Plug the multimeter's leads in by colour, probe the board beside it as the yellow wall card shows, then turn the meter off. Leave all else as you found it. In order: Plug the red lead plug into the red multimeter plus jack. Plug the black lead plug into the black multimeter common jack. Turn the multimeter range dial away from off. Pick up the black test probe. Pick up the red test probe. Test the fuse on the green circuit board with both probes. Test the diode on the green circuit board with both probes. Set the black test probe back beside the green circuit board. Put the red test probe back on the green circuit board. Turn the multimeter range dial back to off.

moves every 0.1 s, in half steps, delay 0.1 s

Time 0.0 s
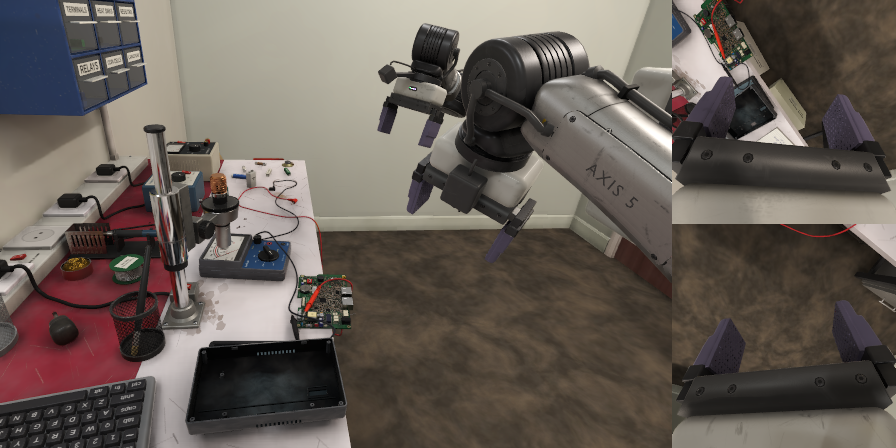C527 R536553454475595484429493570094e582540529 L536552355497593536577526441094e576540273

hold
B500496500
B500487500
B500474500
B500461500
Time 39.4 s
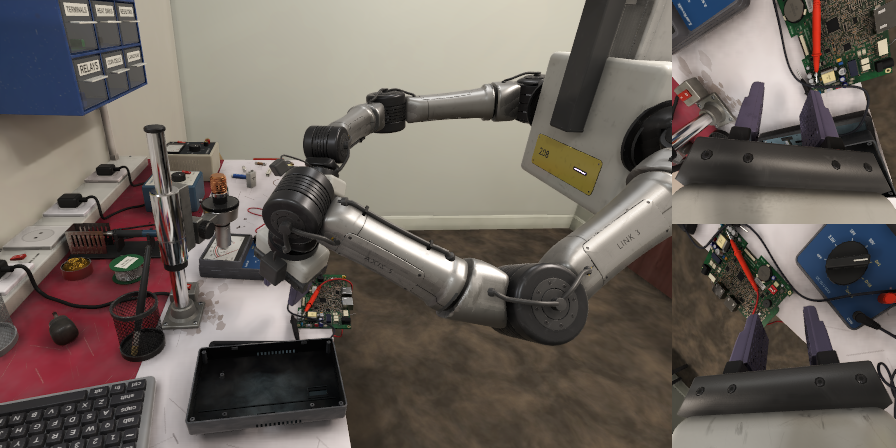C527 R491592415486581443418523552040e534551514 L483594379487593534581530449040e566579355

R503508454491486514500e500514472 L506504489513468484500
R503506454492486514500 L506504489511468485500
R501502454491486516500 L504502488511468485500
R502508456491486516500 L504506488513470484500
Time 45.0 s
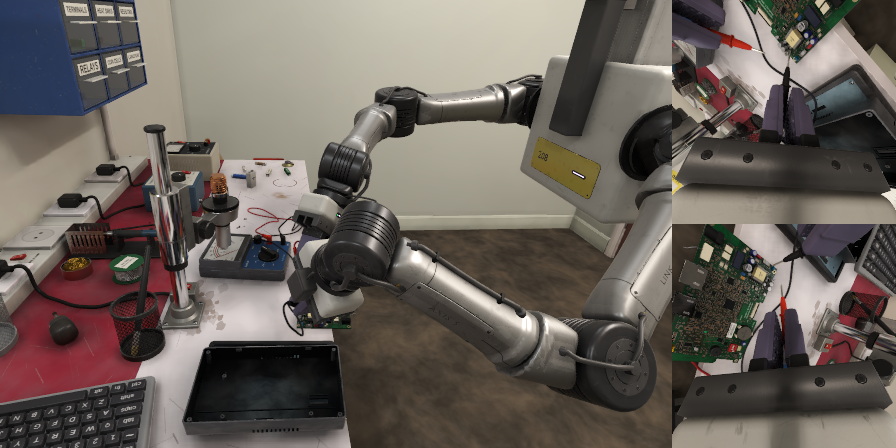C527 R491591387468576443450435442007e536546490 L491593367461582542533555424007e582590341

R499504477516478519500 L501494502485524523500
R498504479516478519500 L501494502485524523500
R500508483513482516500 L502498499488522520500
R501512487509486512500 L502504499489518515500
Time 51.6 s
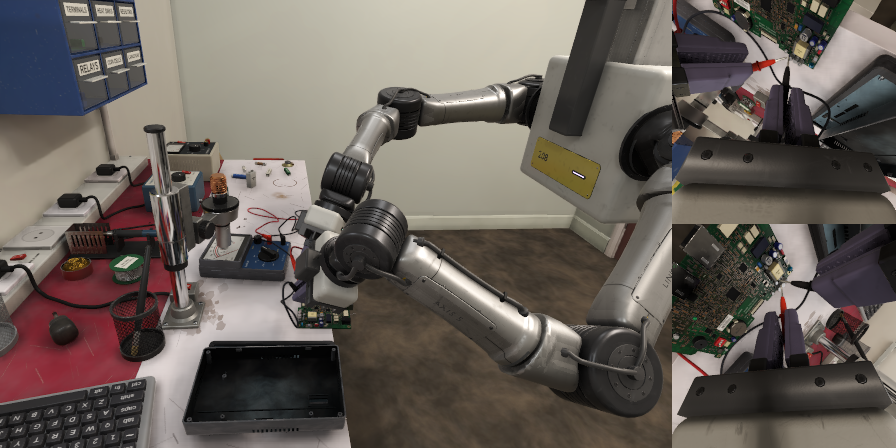C527 R491596388466578447476439425007e537546487 L490594375454578542500547412007e584592341

R501510508 L500510506
R503514501 L499512503
R500510500 L500510500
hold
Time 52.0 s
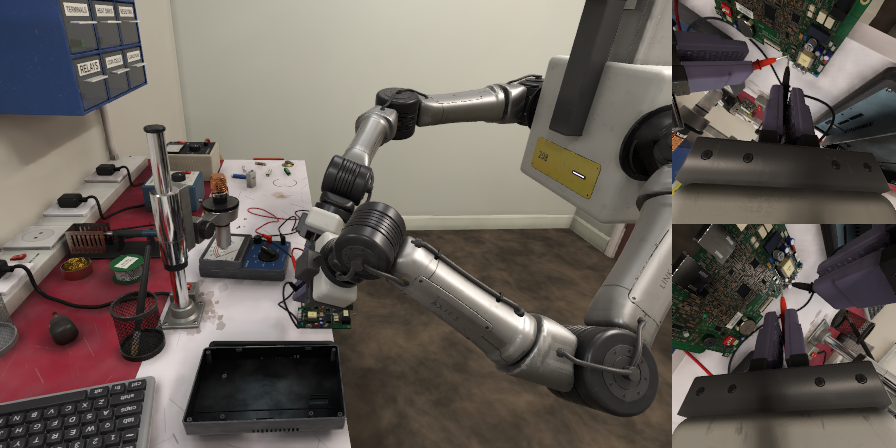C527 R491598389466578447476439425007e537547488 L490596376454578542500547412007e584593342

hold
hold
R500504500 L500504500
R499508498 L500506500
R499508498 L500508500
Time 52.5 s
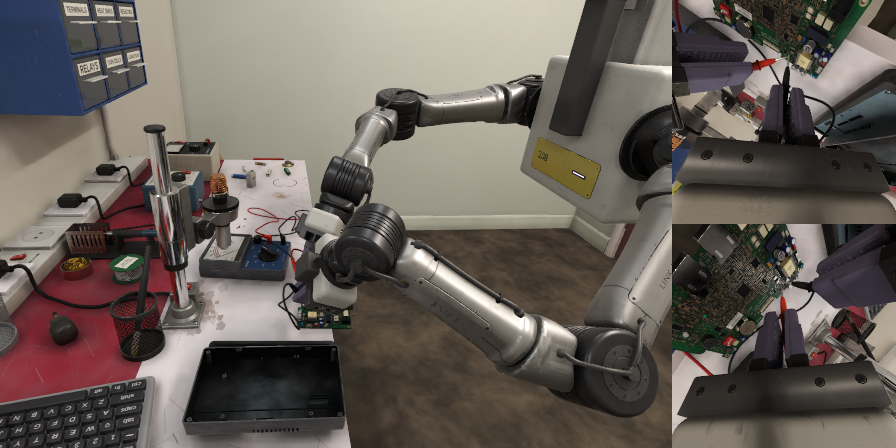C527 R491598389466578447476439425007e537547488 L490596376454578542500547412007e585594342

R500504500
R500504500 L500504500
R500504500 L500504500
hold
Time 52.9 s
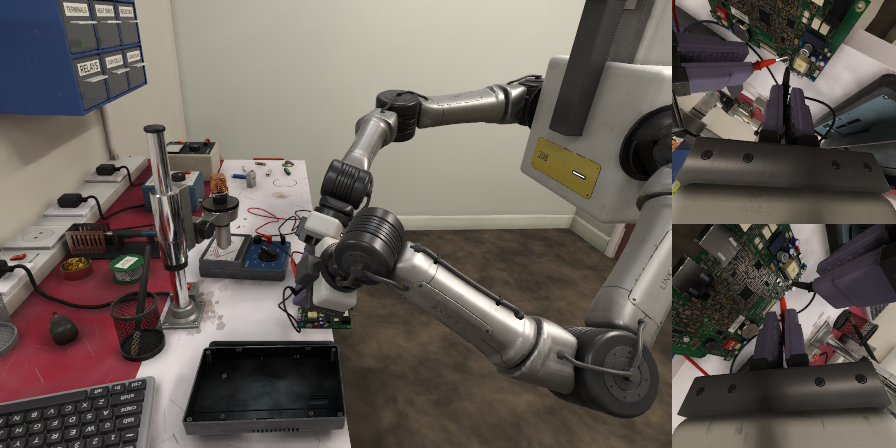C527 R491600389466578447476438425007e537548488 L490597376454578542500547412007e585594342

L500502500
hold
hold
hold
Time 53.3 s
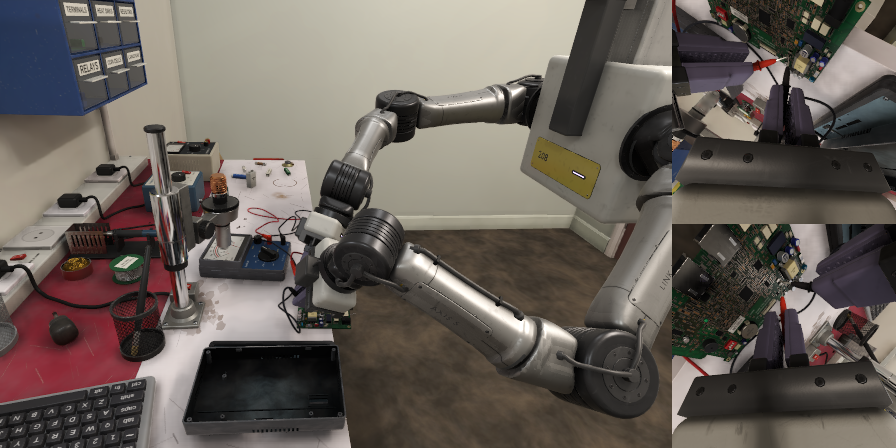C527 R491600389466578447476438425007e537548488 L490597376454578542500547412007e585594342

hold
hold
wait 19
R500486500 L500486500
R501472502 L501470497499498498500
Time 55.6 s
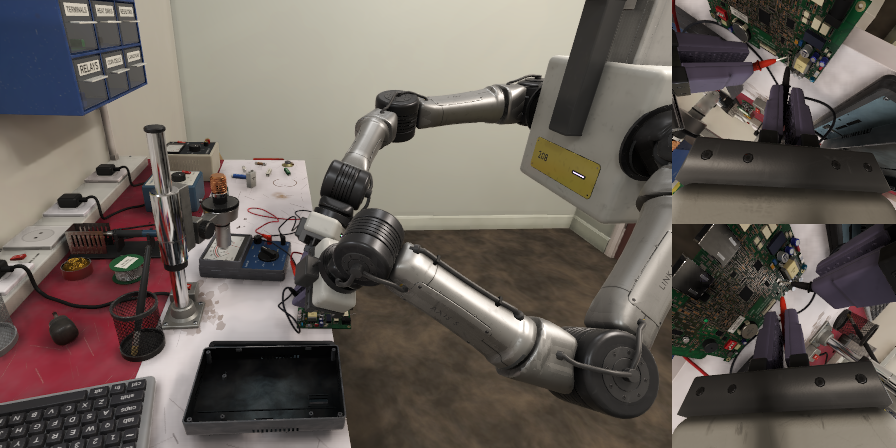C527 R491599389466578447476438425007e537547488 L490597376454578542500547412007e585594342

R500466504496506495500 L500466494506492493500
R499472509491512488500 L497474488510484487500
R499480513488518485500 L498482484514480482500
R500488517486520482500e495496526 L501490480515476479500
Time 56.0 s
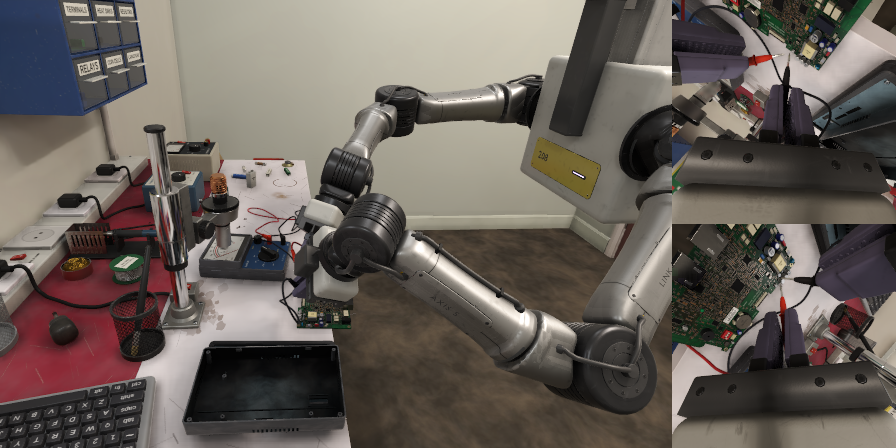C527 R491593391467577446468437429007e536545492 L490591374456579542511551415007e582591342

R500490517484522481500e495496526 L500492478515474477500e494486496
R500490517484522481500 L500492478515474477500
R500490517483522479500 L498492477515474477500
R500492517485522478500 L498496479515474477500
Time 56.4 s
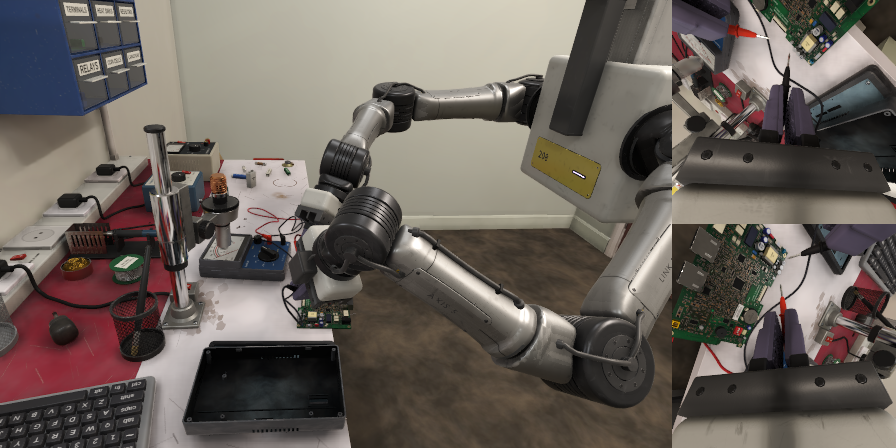C527 R491591394469576442448436444007e535545497 L490589370462581544536557426007e580588342

R501492514485522478500 L500492483515474477500
R502494510485522478500 L500494485515474477500
R503494507485522478500 L499498487513474478500
R502496506485522478500 L498498490512474476500
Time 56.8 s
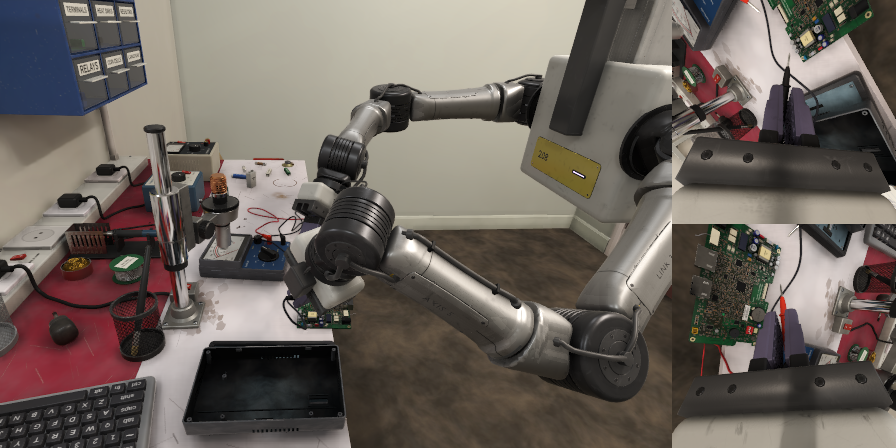C527 R491589397471574439432440459007e534546501 L490588366467582546556556439007e579587342

R501498502485522478500 L498498494512474476500
R502498499485520478500 L497500497510474477500
R503500497487520477500 L497504499510474477500
R504502494487520477500 L498504501510474477500
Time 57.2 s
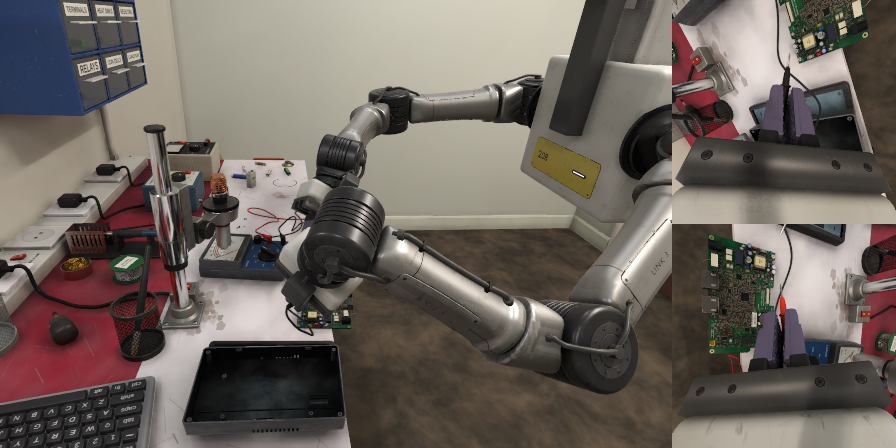C527 R492588398474571435415451480007e534549503 L490588365473584547578548460007e575585344

R505504490487520477500 L498506505509474475500
R503506486487520477500 L497506508508474476500
R504506483487520477500 L495508510508472476500
R504508483486520475500 L496508512508472476500
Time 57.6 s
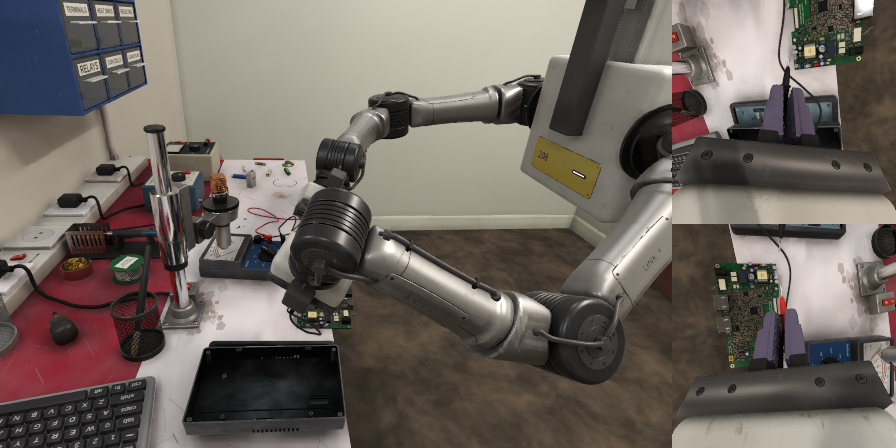C527 R492589395476569432406466498007e535552502 L489589366479585548592534480007e573584347

R505508481486520475500 L497510514508474476500e488494509
R505508481486520475500 L497510514508474476500e493488498
R505508479488520475500 L496510512506472476500e494490500
R503512480489518477500 L496512512506474476500
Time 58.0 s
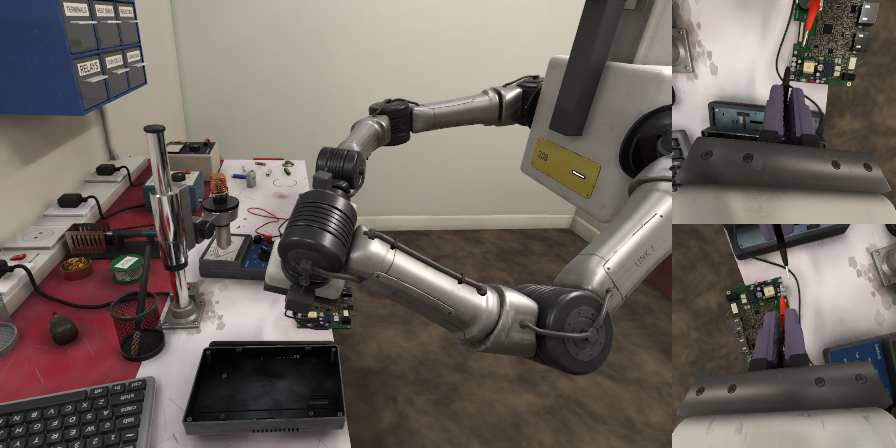C527 R494591391478566428402485516007e536556499 L488591369485586550599516502007e571582348

R502528484490514480500 L494526513505476479500
R498546490492512486500 L494540511503480481500
R498548494497506493500 L495548509502488489500
R497542499499502498500 L496548501
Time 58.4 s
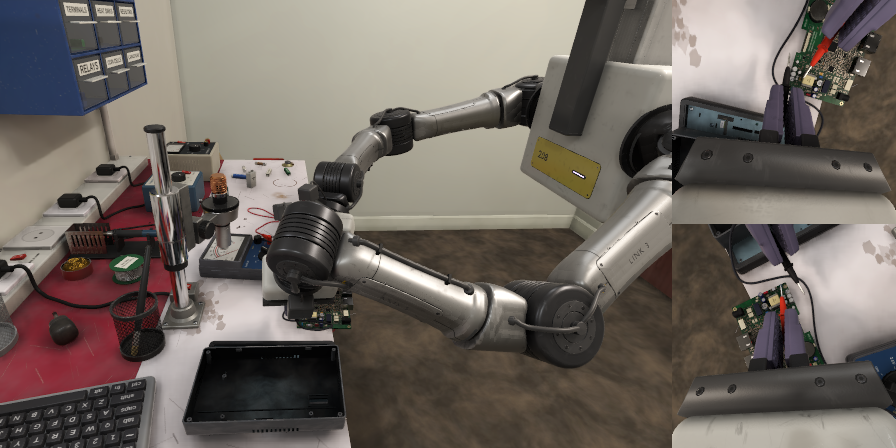C527 R494597388480565426403499525007e537560496 L487597371490586550598502517007e569583351

R497530499 L497536499
R498520501500500500510 L499524498500500500510
R500508500500500500507 L498510501500500500507
hold
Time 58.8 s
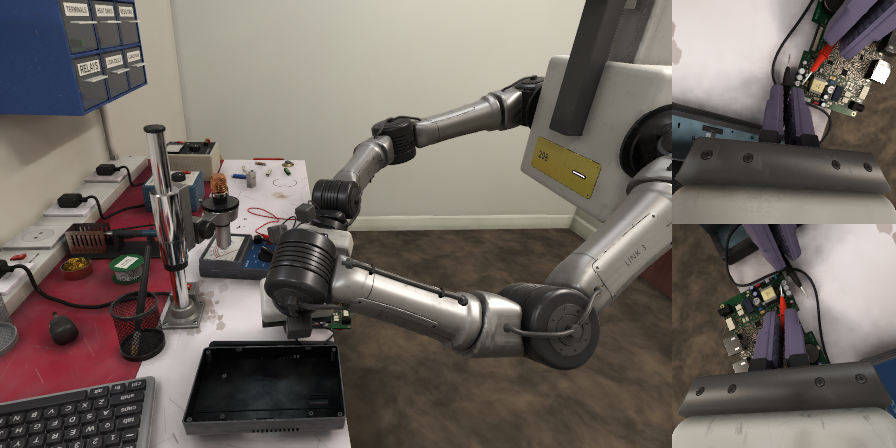C527 R493604388480564426403500526007e538565495 L487605371490586550598500519007e570585352

hold
hold
hold
hold
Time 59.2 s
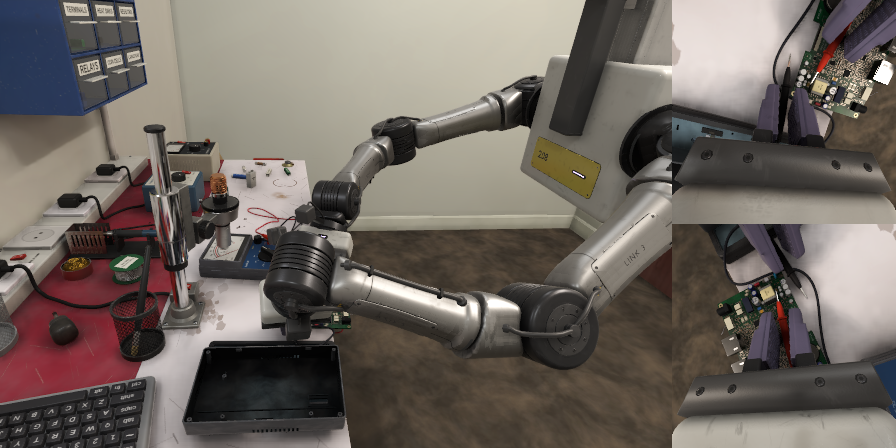C527 R493604388480564426404500526014e538565495 L486605372490586550598500519014e570585353

hold
hold
hold
hold
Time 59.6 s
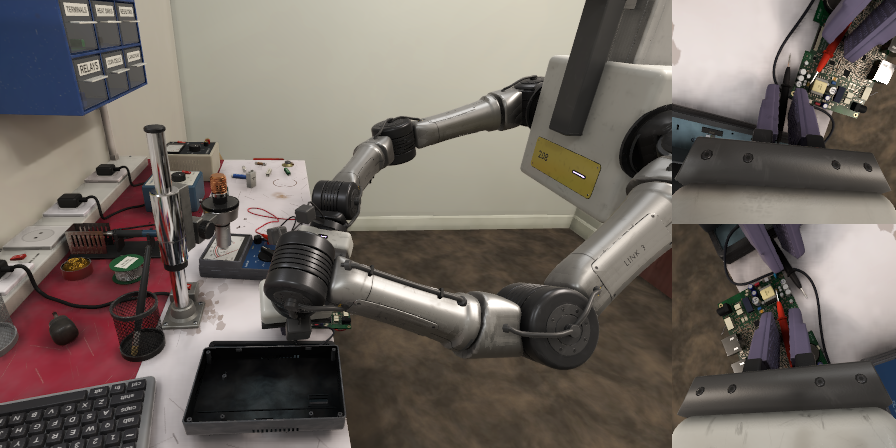C527 R493604388480564426404500526014e538565495 L486605371490586550598500519014e570585353

hold
hold
hold
hold
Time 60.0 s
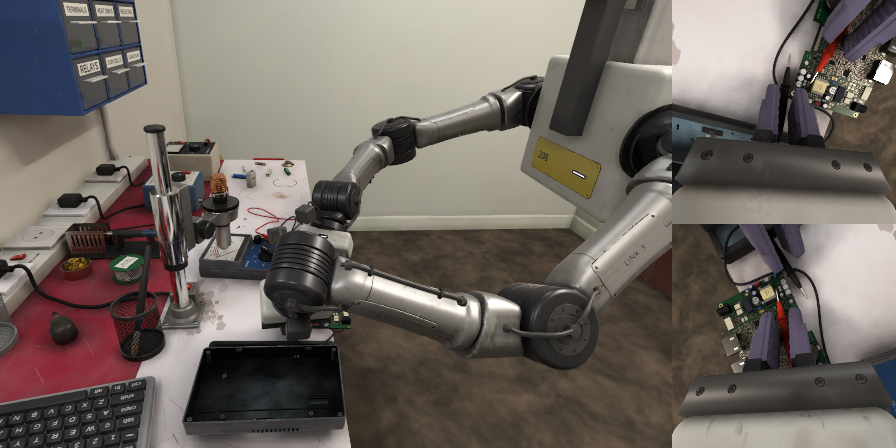C527 R493604388480564426404500526014e538565495 L486605371490586550598500519014e570585353

hold
hold
R499482503500500500507 L501482502500500500507
R501466508500500500516 L500462504499504503516
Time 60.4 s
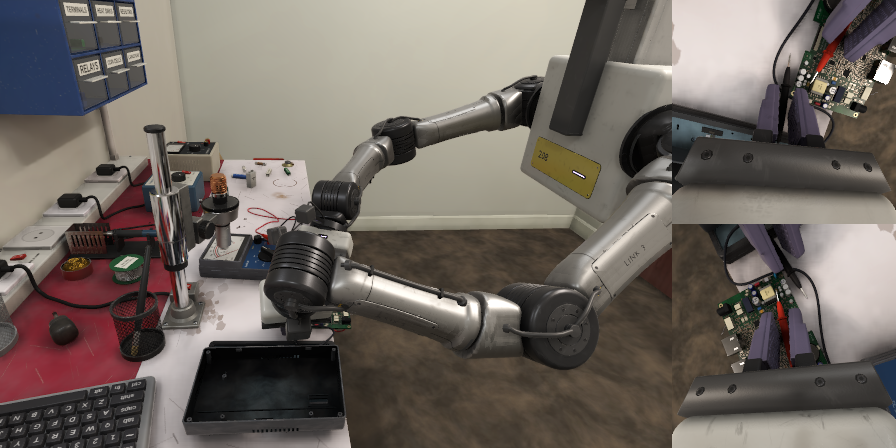C527 R493604388480564426404500526014e538565495 L486605371490586550598500519014e570585353

R502460527 L493456516495512509500
R503466551 L489462528492522514500
R506470575 L489468537489528517500
R509472589 L491474538489530517500
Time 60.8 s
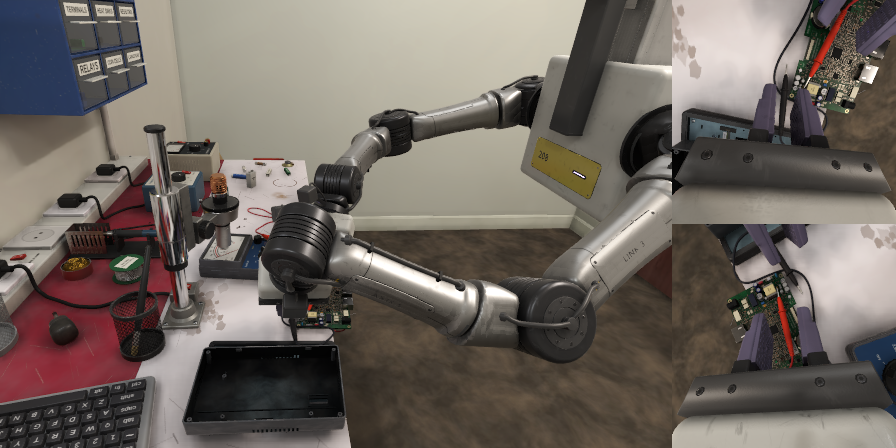C527 R494596395479564426404499526030e536560507 L485596375489587548599508507028e567581354

R515474593 L492480533489530515500
R519478592 L490482530487530516500
R523482592 L491488527488532518500
R528488592e516484595 L492494524489532517500
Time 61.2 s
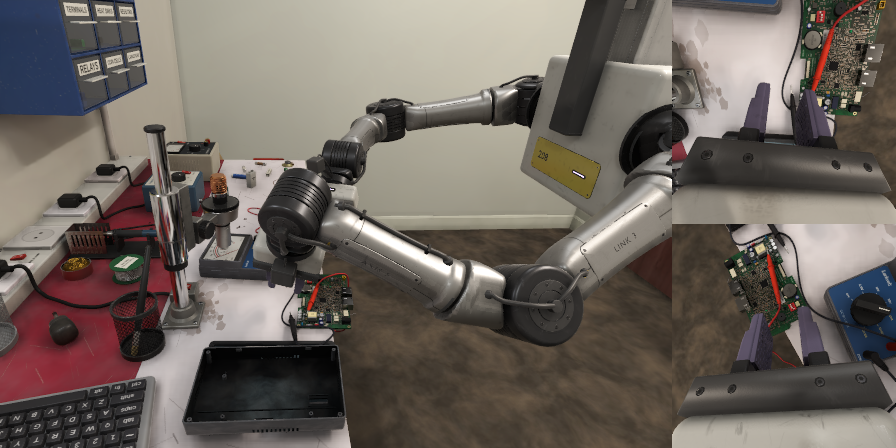C527 R496591413479564426404499527030e536558524 L483592382489590542597518486030e565579356

R534494592 L494498522489530515500
R535496589 L493500520488530513500
R535498585 L495502519488532513500
R533498579 L495504519488532513500
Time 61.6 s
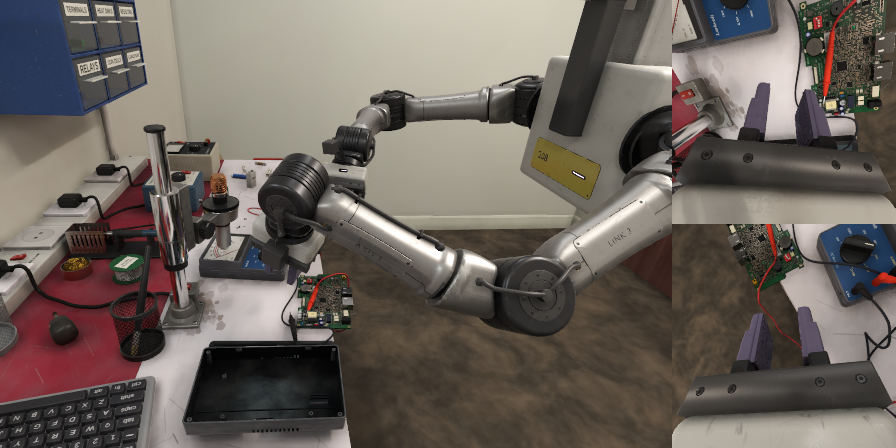C527 R504589436479564426404499527030e543555549 L481591387488592537587528459030e562577358

R527498564 L495504519488532513500
R519500544 L494502517487532511500
R508500520 L494502517487532511500
R501500504 L492502518487532511500
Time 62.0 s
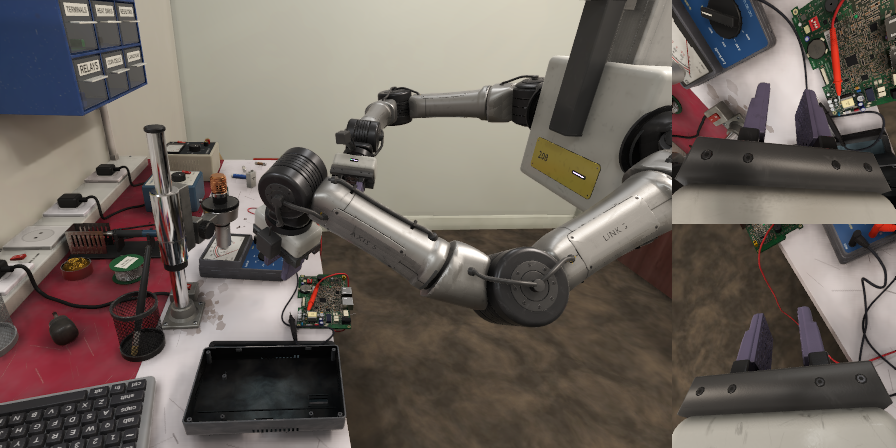C527 R509588448479564426404499526030e548555559 L480592392487594531571530436030e561576360

L492502518487532511500
L494502517487532511500
L495502519488532509500
L495502519488534509500
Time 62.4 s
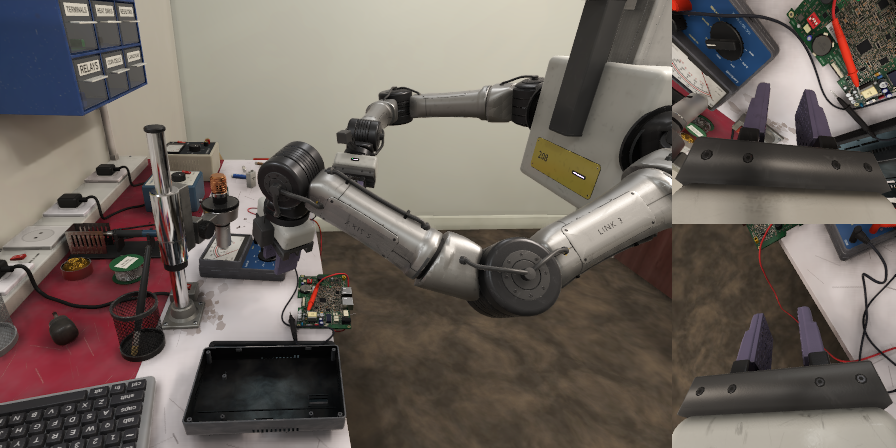C527 R509588448480564426404499526030e548555559 L479592396486596525550529418030e559574362

L493502520487534510500
R500500500 L494502517487532510500
L494502517488532507500
L495502519488534507500e490482508
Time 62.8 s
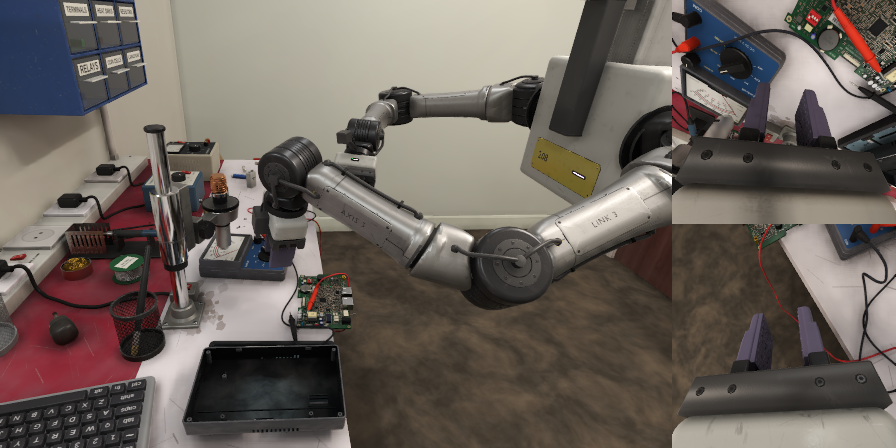C527 R509588448480564426404499526030e548555559 L477593400485597519526522406030e557572365

L493502520488534507500
L494502517485532506500
L495502519485532506500
L495500519487534505500
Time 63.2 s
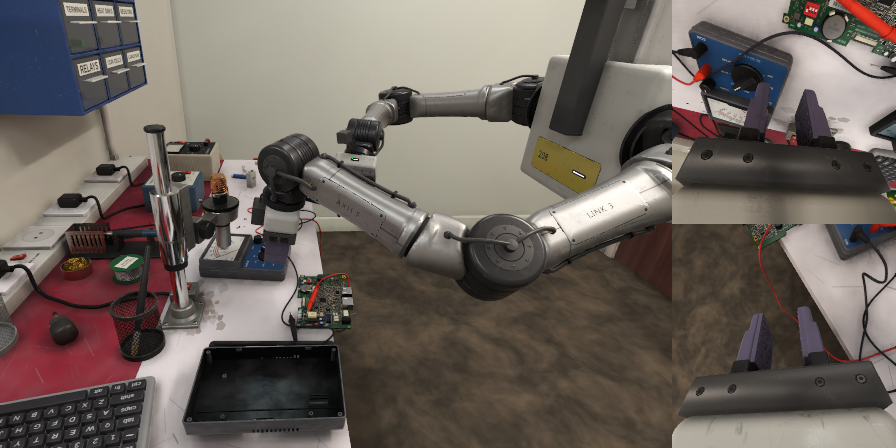C527 R509588448480564426404499526030e548555559 L476593404485598512501513401030e555568367

L494502517489534504500
L494502517486534503500
L495502519486534503500
L493502520486534503500
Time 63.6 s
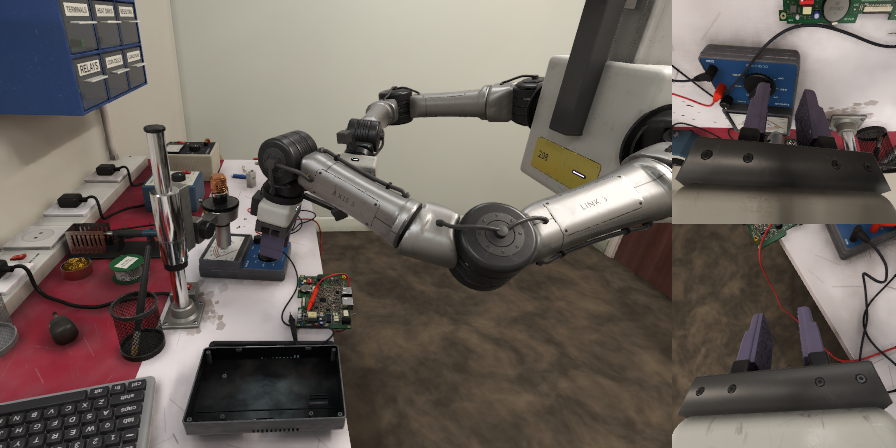C527 R509588448480564426404500526030e548555559 L475594407484598508478504403030e554567370

L493502520486534503500
L495502519486532503500
L494502517486532501500
L494502517487534499500
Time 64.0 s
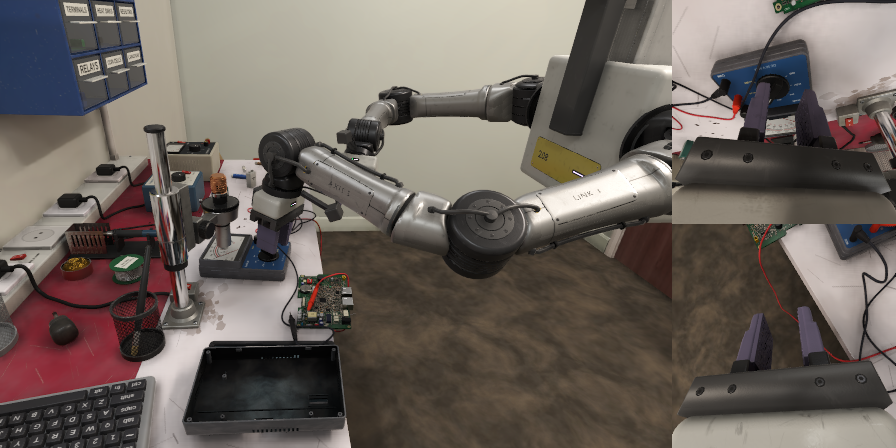C527 R509588448480564426404499526030e548555559 L473594412483599501454493412030e552564374

L496500517489528500500
L496500512492520501500
L498500507496512500500
hold
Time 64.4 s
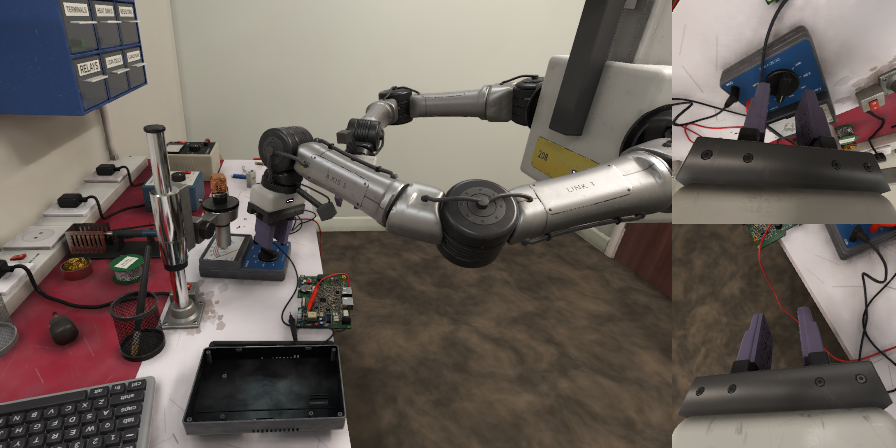C527 R509588448480564426404499526030e548555559 L472594415483598496436486424030e551562378

hold
L496514500500498500484
L493526498
L493530498
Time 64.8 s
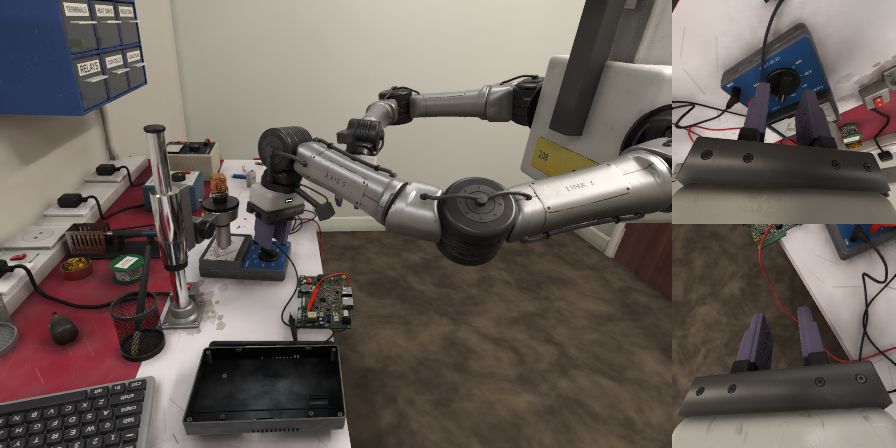C527 R509588448480564426404499526030e548555559 L471596415483599496435486425030e551563379

L496524500501498502500
L497514499503484501500
L500504500507464502500
L501500502510442503500
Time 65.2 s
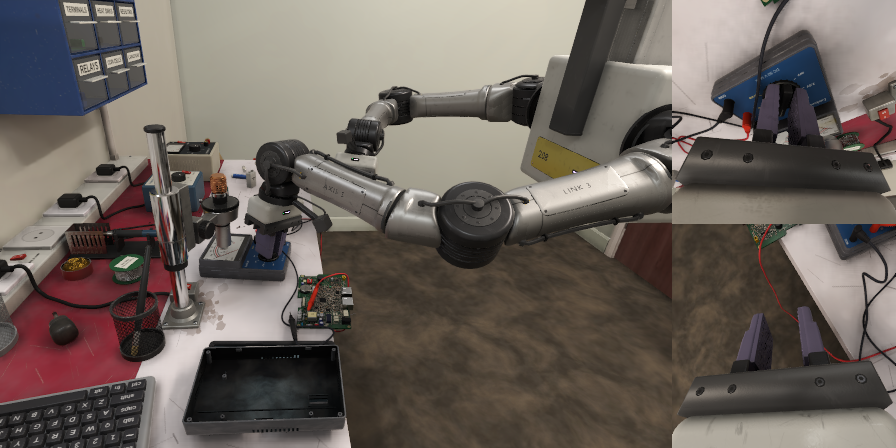C527 R509588448480564426404500526030e548555559 L471600415483598496442487420014e551565380

L498500501512426504500
L498500501514418503500e501504504
L500500500514418503500
L499500498514418503500
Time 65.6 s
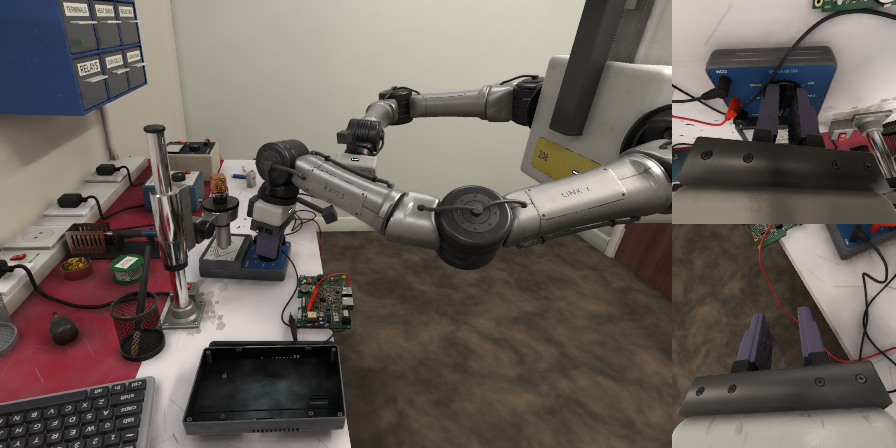C527 R509588448480564426404500526030e548555559 L471600415483598496486493401014e551566381

L500500500514418503500
L500500500514416503500
L500500500515416505500
L500500500515418505500
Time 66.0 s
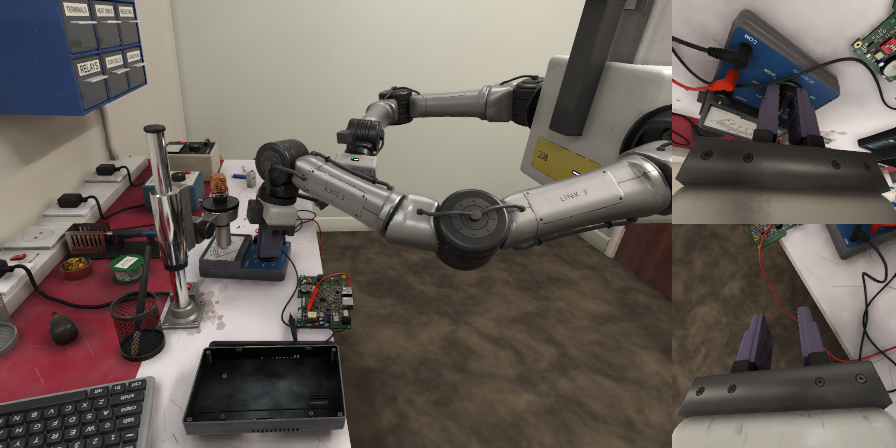C527 R509588448480564426404500526030e548555559 L471600415483599496547504412014e552568383

L500502500514418503500
L500500500514418503500
L500500500514418503500
L501500502514416503500e504508509
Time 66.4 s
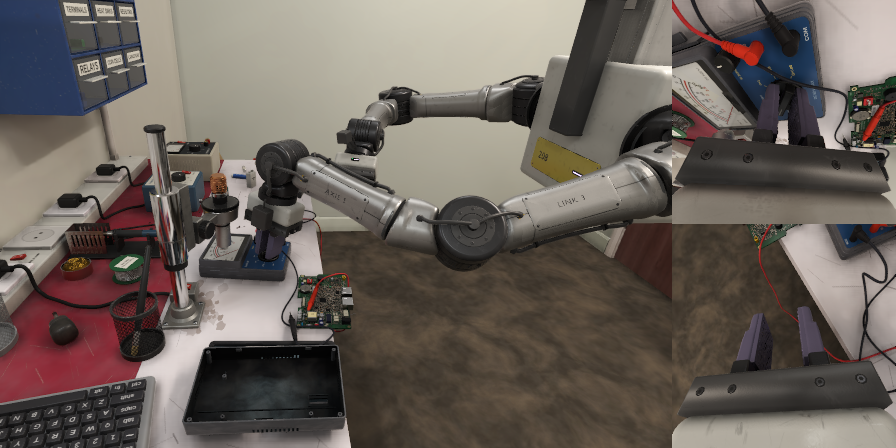C527 R509588448480564426404500526030e548555559 L471600415483598496592514464014e552572386

L500500500514416503500
L498500501515418505500
L498500501515420505500
L500500500511436502500
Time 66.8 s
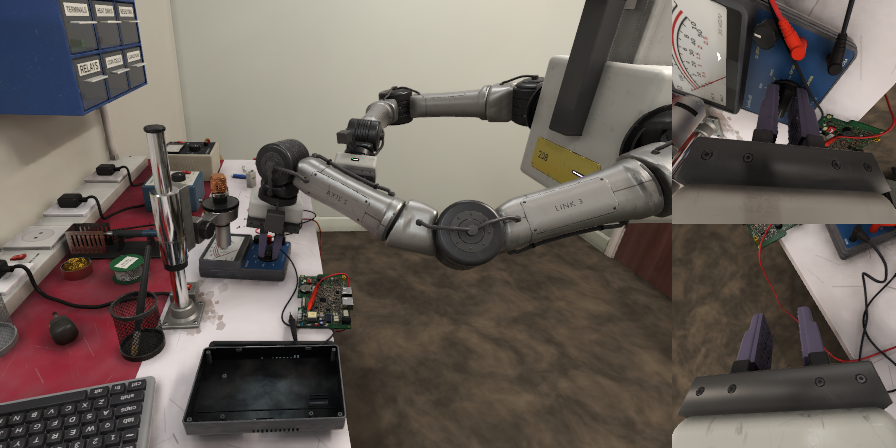C527 R509588448480564426404499526030e548555559 L471600415483598496597518519014e553573388

L500500500507454502500
L500500500503474501500
L500500500
hold
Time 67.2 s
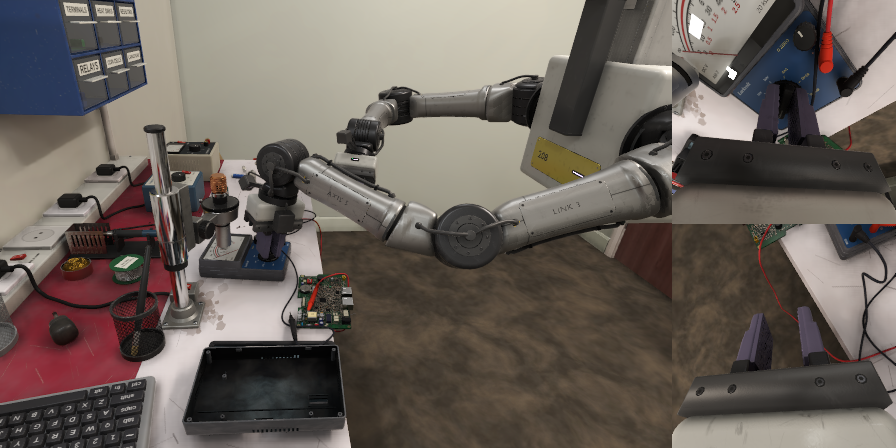C527 R509588448480564426404500526030e548555559 L471600415483598496583517554014e553575390

hold
L504482500500502500510
L511464500501500502540e499496486
L526460494501500508540e510516464
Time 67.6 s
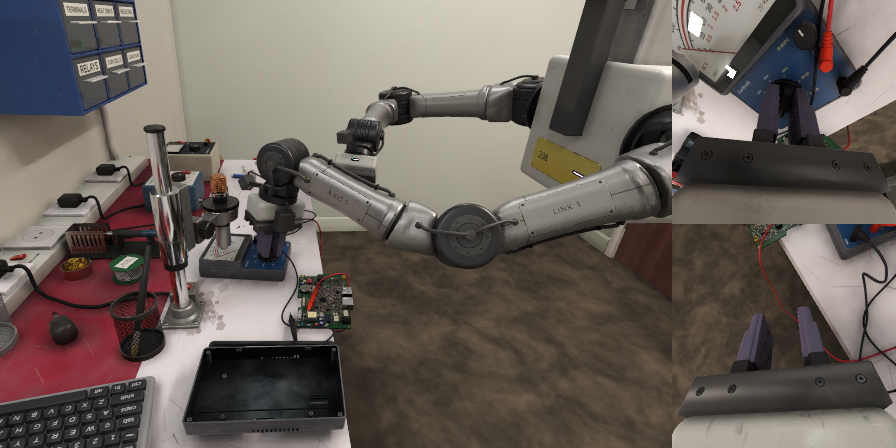C527 R509588448480564426404500526030e548555559 L471599415483598496583517553014e553574390

R500500500 L545466484500500515540e522544453
L566470476497500520500e538562442
L578470474497500525500e544562438
L578470474497500525500e545554439
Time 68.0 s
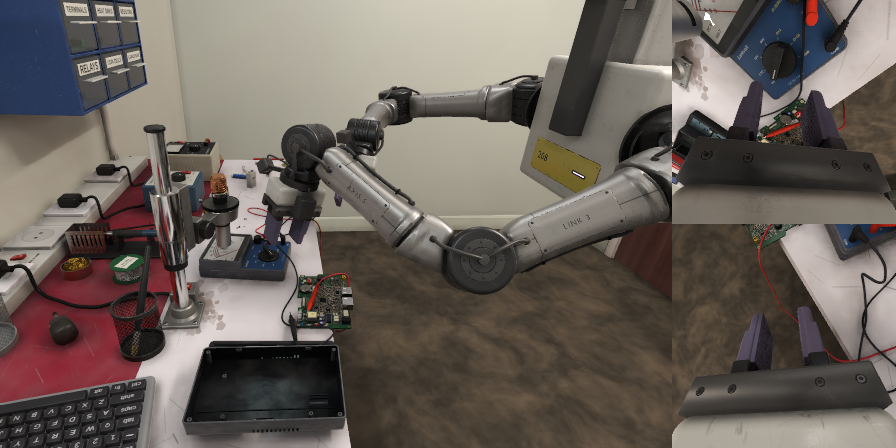C527 R509588448480564426404500526030e548555559 L482590412470595495580528553051e560586377

L572472476496500523500
L555478481498500518500
L538484487499500513500
L519492495
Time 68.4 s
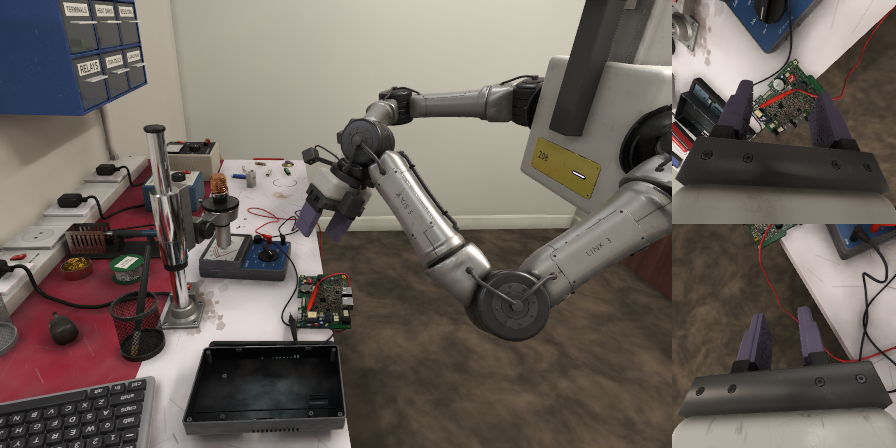C527 R509588448480564426404500526030e548555559 L496584407455589493574542553060e568593368

L506498498
hold
hold
hold
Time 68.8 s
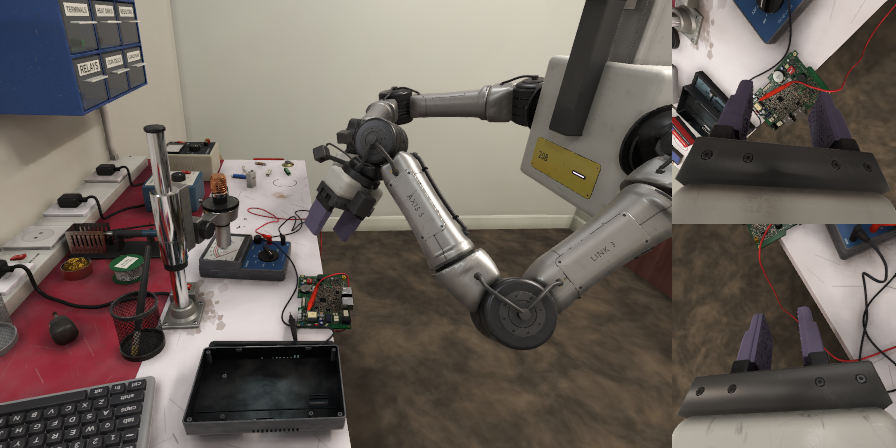C527 R509588448480564426404500526030e548555559 L498584407453588493574543552060e568593368

hold
hold
hold
hold
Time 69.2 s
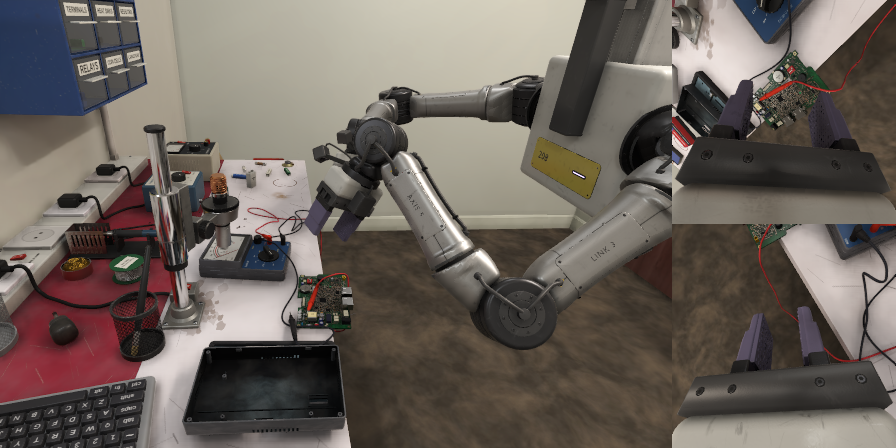C527 R509588448480564426404500526030e548555559 L498584407454588493574543552060e568593368

hold
hold
hold
hold
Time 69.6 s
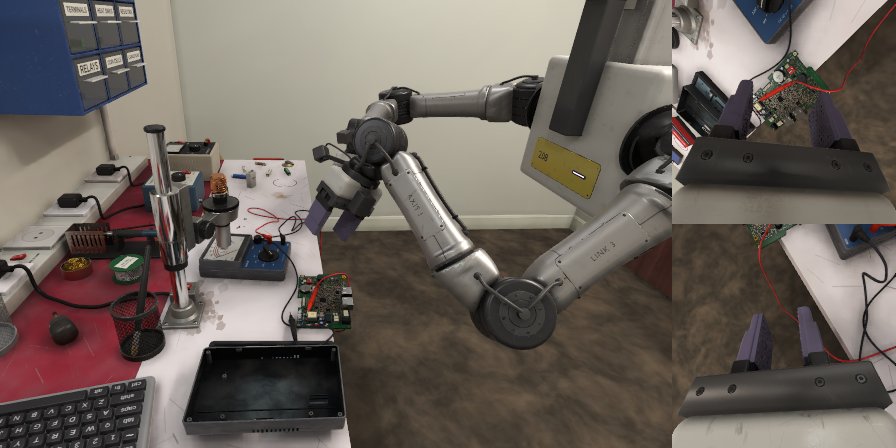C527 R509588448480564426404500526030e548555559 L498584407454588493574543552060e568593368

done
